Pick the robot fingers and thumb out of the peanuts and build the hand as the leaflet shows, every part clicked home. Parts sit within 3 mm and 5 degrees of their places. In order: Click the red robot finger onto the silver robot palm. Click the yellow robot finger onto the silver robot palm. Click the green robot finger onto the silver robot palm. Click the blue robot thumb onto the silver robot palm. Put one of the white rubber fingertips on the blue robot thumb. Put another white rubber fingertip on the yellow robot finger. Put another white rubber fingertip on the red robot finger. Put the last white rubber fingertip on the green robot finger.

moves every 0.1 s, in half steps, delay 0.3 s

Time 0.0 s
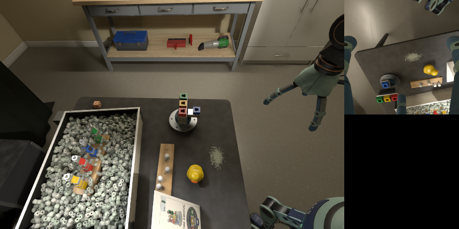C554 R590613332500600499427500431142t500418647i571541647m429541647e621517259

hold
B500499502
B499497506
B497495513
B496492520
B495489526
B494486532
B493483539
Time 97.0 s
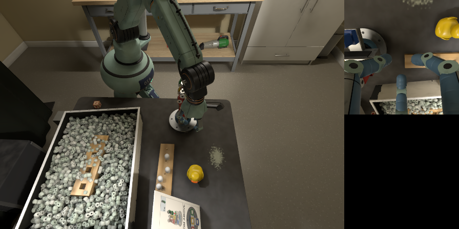C554 R510652343499600504442503418037t500474647i523513646m478513647e473545408

R432564458496470500500
R438564460496474500500
R450562460498486499500
R464556466
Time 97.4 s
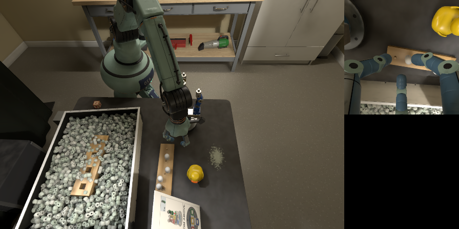C554 R495666334500600501463501407037t500474647i523513646m478513647e469551399

R482548480
R495536492
hold
R500504500
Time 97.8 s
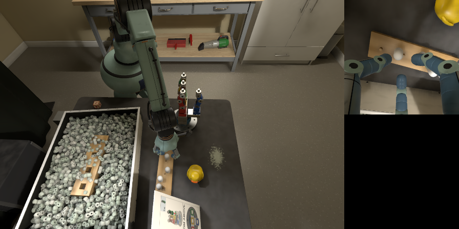C554 R485679326500600501472501404037t500474647i523513646m478513647e465559390

hold
hold
hold
hold
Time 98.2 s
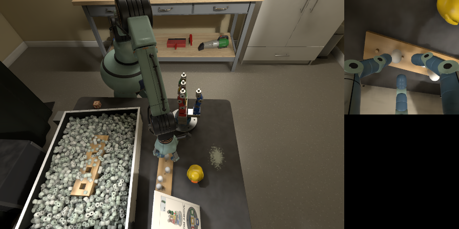C554 R484683325500600500472500404037t500474647i523513646m478513647e466563388

hold
hold
hold
hold
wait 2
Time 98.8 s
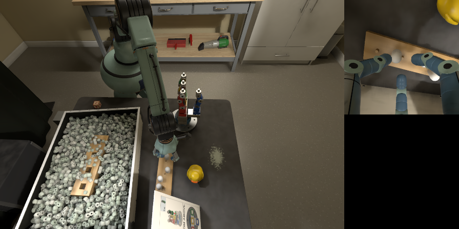C554 R484683325500600500472500404037t500474647i523513646m478513647e466563388

hold
hold
hold
hold
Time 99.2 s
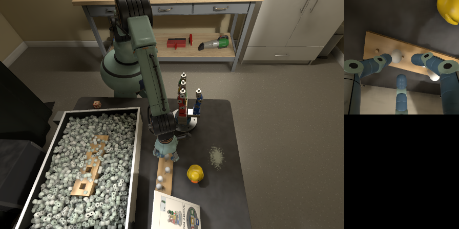C554 R484683325500600500472500404037t500474647i523513646m478513647e466563388

hold
hold
hold
hold
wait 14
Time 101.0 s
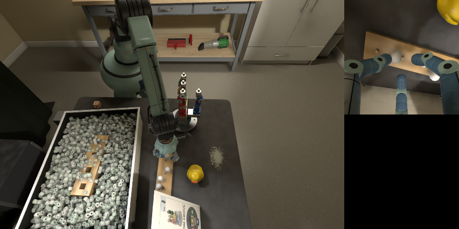C554 R484683325500600500472500404037t500474647i523513646m478513647e466563388

hold
hold
R490516508
R483532516499500502500
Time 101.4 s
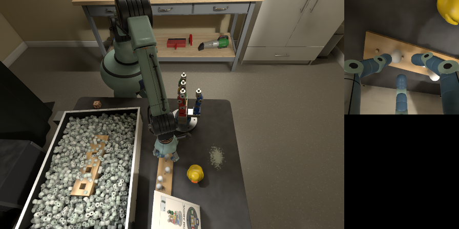C554 R484683325500600500472500404037t500474647i523513646m478513647e466563388

R487536513
R494532506
R499528502
R500524500
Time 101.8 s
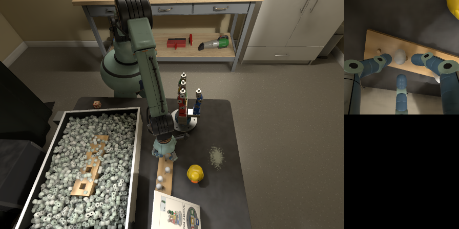C554 R482687328500600500472500404037t500474647i523513646m478513647e465563388

R500516500
R500506500
hold
hold
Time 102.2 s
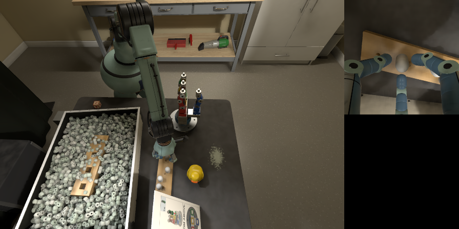C554 R482693328500600500472500404037t500474647i523513646m478513647e466567386

Rt500503500i499499500m502499500
Rt500512500i490494500m510494500
Rt500505500i497498500m503498500
Rt500504498i494496498m506497498
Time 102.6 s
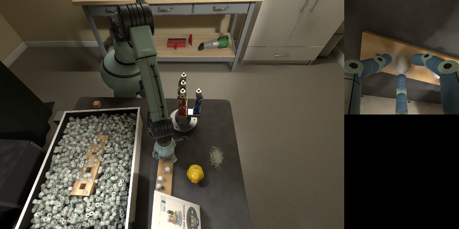C554 R482693328500600500472500404036t500474647i523513646m478513647e466567385

Rt500504500i496497500m504498500
Ri497498500
Rt500501501i501501501m499501501
Rt500501498i496498498m503498498
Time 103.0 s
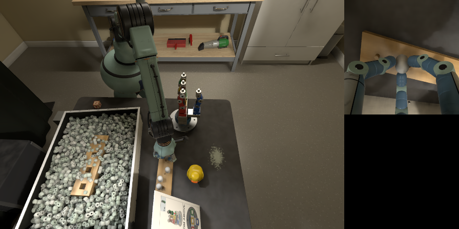C554 R482693328500600500472500404021t500482646i516509646m484509646e466567386

Rt500505496i492496495m508495495
Rt500506497i490495495m509494495
Ri492495496m508495496
R500488500m508496496
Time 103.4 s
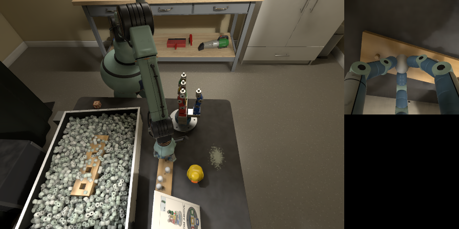C554 R482693328500600500472500404019t500483646i515509646m485509646e466567386

R500474500
R500460500t500506497
R499452502
R500462500
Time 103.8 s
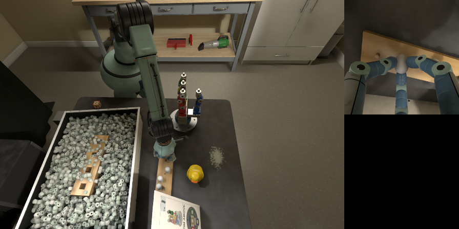C554 R482691328500600499472499404017t500484646i514508645m486508646e466566386

R500484500
hold
hold
hold
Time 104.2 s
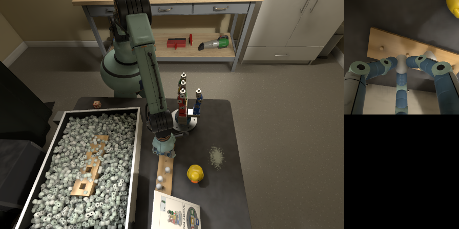C554 R482683328500600499472499404017t500484646i515508646m486508646e465561389

hold
hold
hold
hold
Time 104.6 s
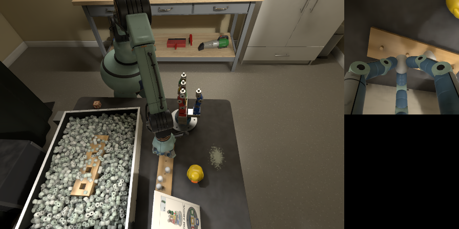C554 R482683328500600500472500404017t500484646i515508646m486508646e465561389

hold
hold
hold
hold
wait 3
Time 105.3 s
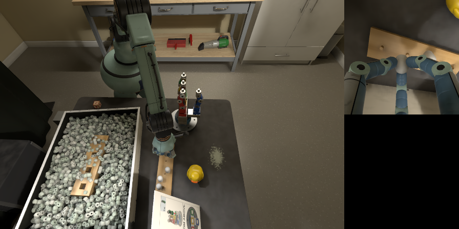C554 R482683328500600500472500404017t500484646i515508646m486508646e465561389

hold
hold
hold
hold
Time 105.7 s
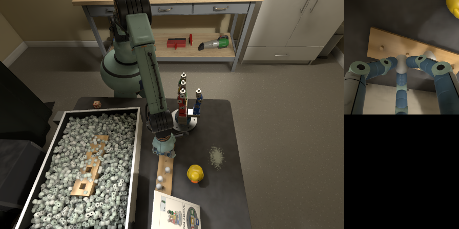C554 R482683328500600500472500404017t500484646i515508646m486508646e465561389

hold
hold
hold
hold
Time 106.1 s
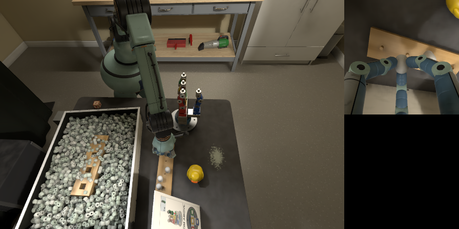C554 R482683328500600500472500404017t500484646i515508646m486508646e465561389

hold
hold
hold
hold
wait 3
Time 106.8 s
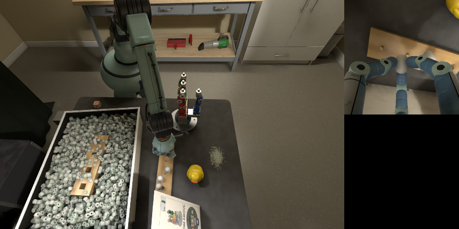C554 R482683328500600500472500404017t500484646i515508646m486508646e465561389

hold
hold
hold
hold
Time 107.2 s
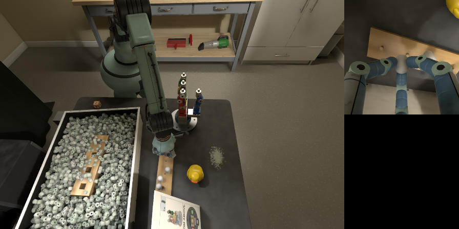C554 R482683328500600500472500404017t500484646i515508646m486508646e465561389

hold
R511478509
R525454520500498500500
R541442532500496500500
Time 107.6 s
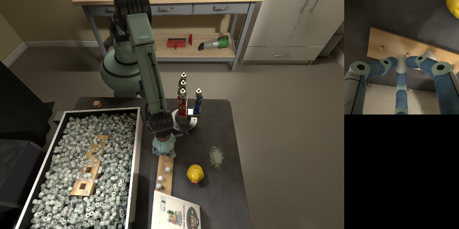C554 R482683328500600500472500404017t500484646i515508646m486508646e465561389

R554440542502494501500
R562440548501494503500
R564440553501494503500
R561440554502494501500
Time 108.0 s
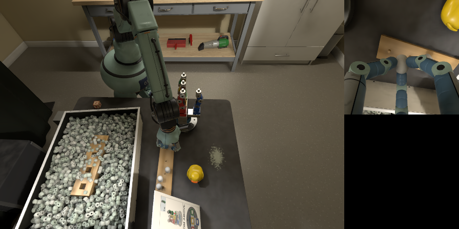C554 R490672334500600499474499403017t500484646i515508646m486508646e467553397

R558440554502494501500
R556438553500494500500
R555436555500494500500
R549436558502494501500
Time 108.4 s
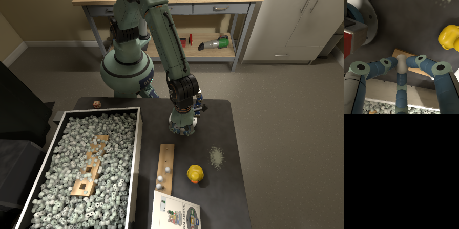C554 R502660345498600499478499402017t500484646i515508646m486508646e471546405

R546436559502494501500
R544434562502494501500
R540434565502494501500
R536434567502494501500
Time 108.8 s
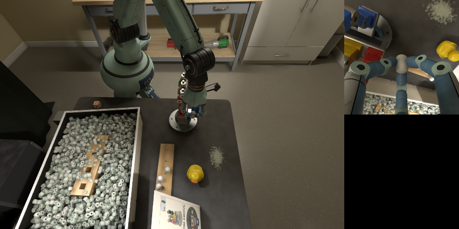C554 R515644359497600499484498401017t500484646i515508646m486508646e472536419

R530438570502494501500
R520452566
R508470559
R496496533
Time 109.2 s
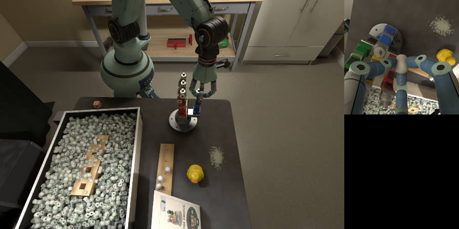C554 R522632371497600499488498401017t500484646i515508646m486508646e470532427

R487516506
R489516495
hold
hold
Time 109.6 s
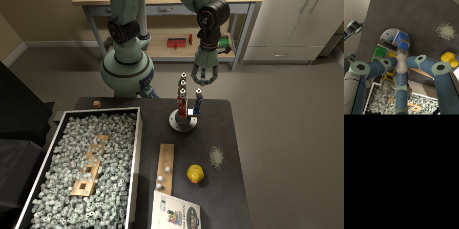C554 R522628381497600499489499401017t500484646i515508646m486508646e467527434

hold
hold
hold
hold
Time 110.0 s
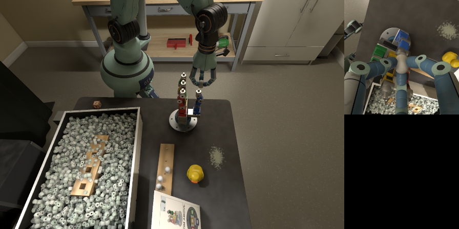C554 R522629381497600499489499401017t500484646i515508646m486508646e467527434

hold
R500502500
R498506499
R495510497
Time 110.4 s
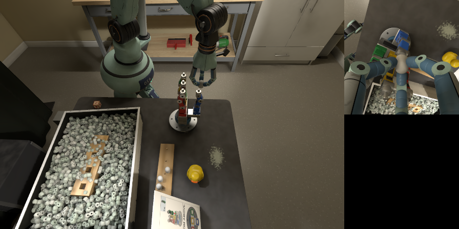C554 R522629381497600500489499401017t500484646i515508646m486508646e467527434

R493512496
R493512496
R494512499
R494510499
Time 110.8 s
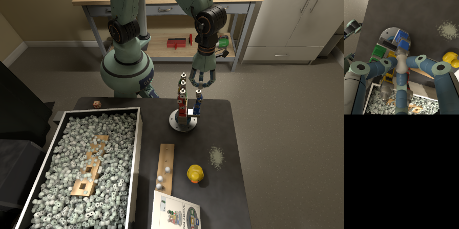C554 R521630380497600499489499401017t500484646i515508646m486508646e467528434

R498508499
R500508500
hold
hold
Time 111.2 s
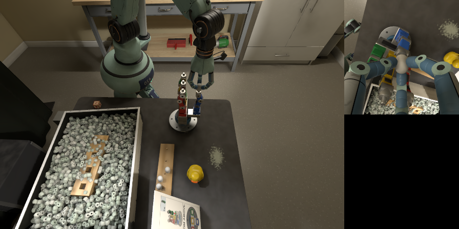C554 R520633380497600500489499401017t500484646i515508646m486508646e467528433

hold
R500514500
R500524500
R500526500
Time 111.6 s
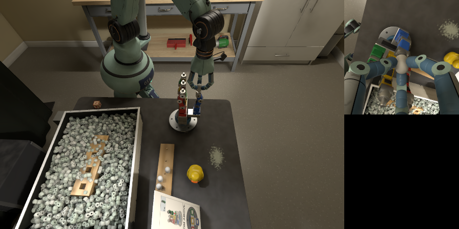C554 R520633380497600499489499401017t500484645i515508646m486508646e467528433

R500526500
R501520498
hold
hold
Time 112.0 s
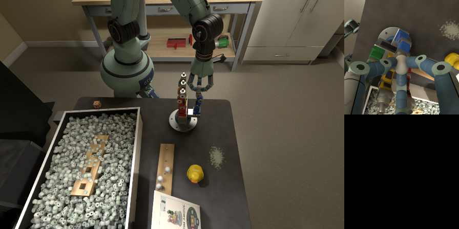C554 R520636380497600499489499401017t500484645i514508645m486508645e468529432

R500516500
hold
R500512500
R500506500
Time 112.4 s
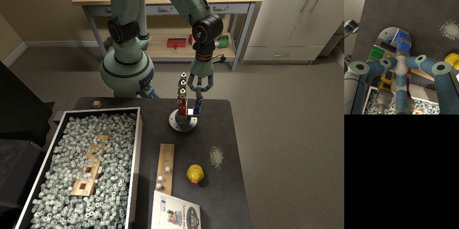C554 R520636380497600499489499401017t500484645i514508645m486508645e469529432

R500502500
R500500500
R500498500
hold
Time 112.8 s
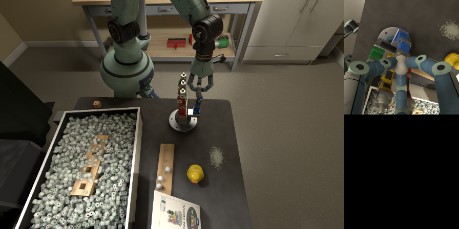C554 R520636380497600499489499401017t500483645i514508645m486508645e468529432

hold
hold
hold
hold
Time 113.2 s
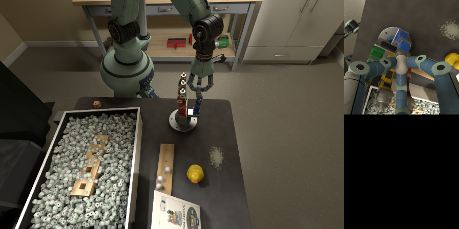C554 R520636380497600500489499401017t500483646i514508645m486508646e468529432

hold
hold
hold
hold
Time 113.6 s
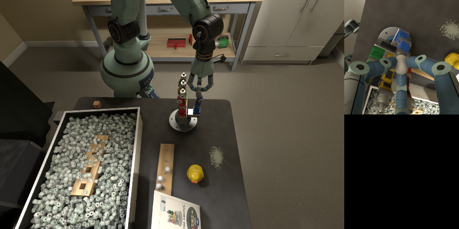C554 R520636380497600499489499401017t500483646i514508645m486508646e468529432

hold
hold
hold
hold
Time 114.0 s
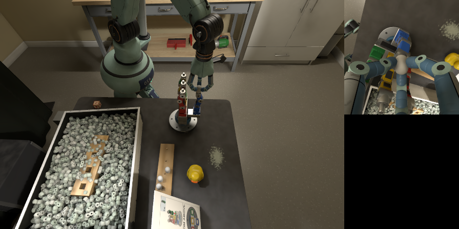C554 R520636380497600499489499401017t500483646i514508645m486508646e468529432

hold
hold
hold
hold
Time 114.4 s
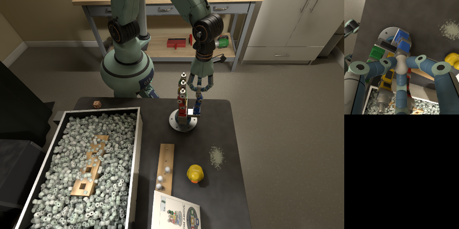C554 R520636380497600499489499401017t500483646i514508645m486508646e468529432

hold
hold
hold
hold
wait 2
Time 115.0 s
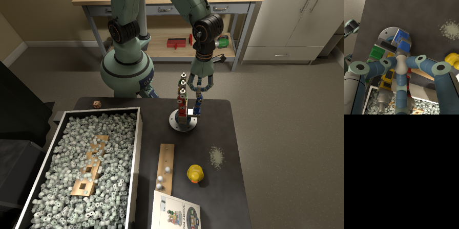C554 R520636380497600499489499401017t500483646i514508645m486508646e468529432

hold
hold
hold
hold
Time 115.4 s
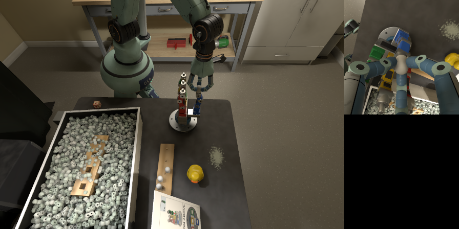C554 R520636380497600499489499401017t500483646i514508645m486508646e468529432

hold
hold
hold
hold
hold
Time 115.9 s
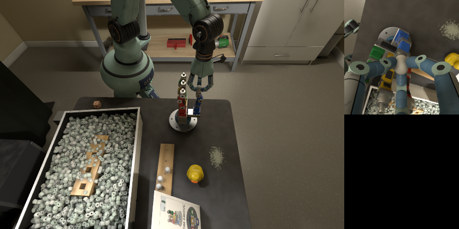C554 R520636380497600499489499401017t500483646i514508645m486508646e468529432

hold
hold
hold
hold
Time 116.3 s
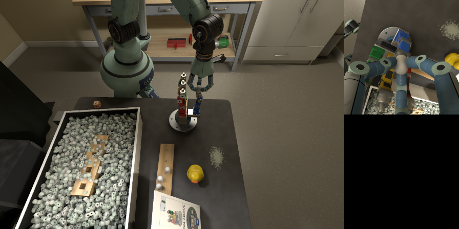C554 R520636380497600499489499401017t500483646i514508645m486508646e468529432

Rt500503499i495497498m505497498
Rt500501500i499500500m501499500
Rt500498500i501501500m499501500
Rt500496500i503502500m497502500
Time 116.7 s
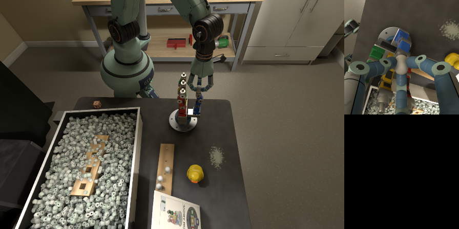C554 R520636380497600499489499401017t500483646i514508645m486508646e468529432

Rt500494500i505503500m495503500
Rt500495500i506503500m494503500
Ri504503501
Rt500498501i503502501
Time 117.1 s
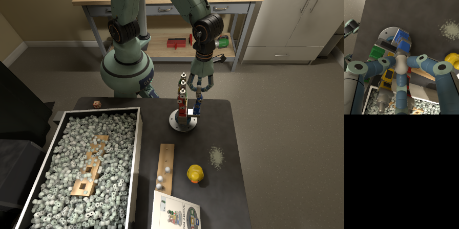C554 R520636380497600499489499401025t500479646i517510646m483510646e468529432

R501490498
R499462497
R495450481
R483472443
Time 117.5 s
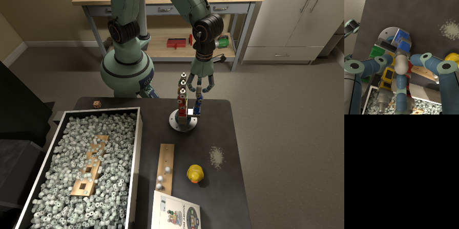C554 R520635380496600500489499401034t500475647i522513646m478512646e468528432

R472506412500502500500
R465532404500512500500
R462546409498520499500
R460554417498526499500
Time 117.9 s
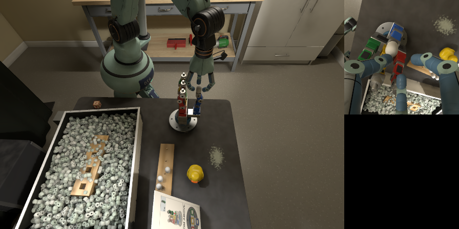C554 R518629372497600500488499401035t500475647i522513647m478512646e467528431

R458562420498530499500
R457568422498530499500
R455568428497528498500
R453570431497528498500
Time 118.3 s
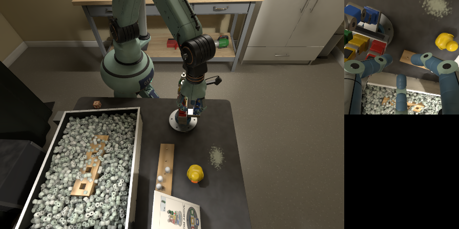C554 R509639352497600500472500404035t500475647i522513647m478512646e469535419

R450572432498530499500
R453570431498530499500
R451570430498530499500
R450568429498530499500
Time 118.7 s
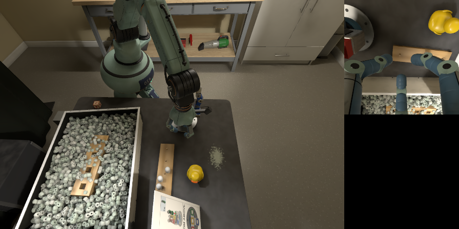C554 R499654336499600500452500412035t500475647i522513647m478512646e469545405

R455564432498526499500
R460562438498520499500
R469556451498512499500
R483546471
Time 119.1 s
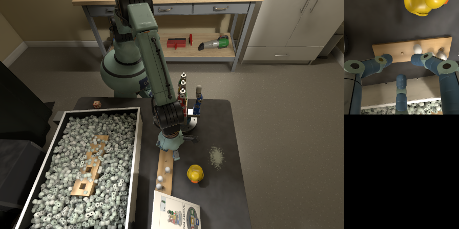C554 R488669321499600501433500425035t500475647i522513647m478512646e466558392

R496534488
R499518497
hold
hold
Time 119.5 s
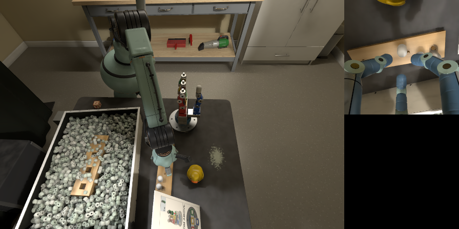C554 R483680312500600501428500431035t500475647i522513647m478512646e464570383

hold
hold
hold
hold
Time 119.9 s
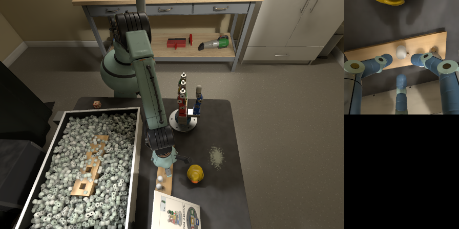C554 R483682312500600500428500431035t500475647i522513647m478512646e464572382

hold
hold
hold
hold
